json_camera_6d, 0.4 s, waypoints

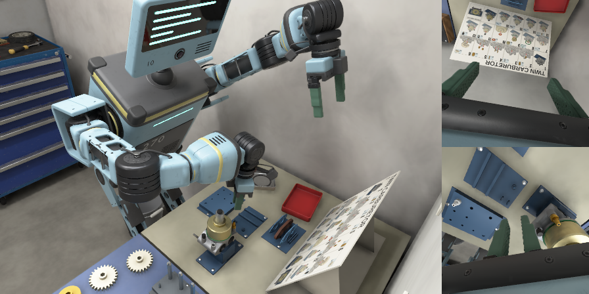R 50 173 995, -11 82 56, 12 57 -81, 20. L 271 -107 801, 21 91 37, 67 -41 62, 110. Base. Camera 833, 3 -82 -57
{"right": {"position": [0.050, 0.173, 0.995], "rotation": [0.986, 0.025, 0.167, 0.124, 0.566, -0.815], "gripper": 0.020}, "left": {"position": [0.271, -0.107, 0.801], "rotation": [-0.714, -0.116, 0.690, 0.668, -0.406, 0.623], "gripper": 0.110}, "base": [0.000, 0.000, 0.000]}

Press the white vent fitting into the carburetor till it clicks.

{"right": {"position": [0.061, 0.143, 1.107], "rotation": [0.926, 0.295, -0.237, -0.363, 0.518, -0.775], "gripper": 0.020}, "left": {"position": [0.271, -0.106, 0.801], "rotation": [-0.714, -0.116, 0.690, 0.668, -0.406, 0.623], "gripper": 0.110}, "base": [0.000, 0.000, 0.000]}
